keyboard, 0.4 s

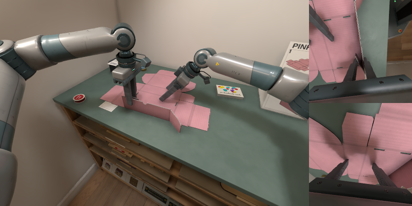R 59 405 560, -54 81 23, -39 0 -92, 94. L -101 367 455, -1 100 1, -39 0 -92, 25. Base. Head 12 40. Camera 425, 0 65 76, 100 0 0

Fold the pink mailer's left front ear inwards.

L> s1 x1
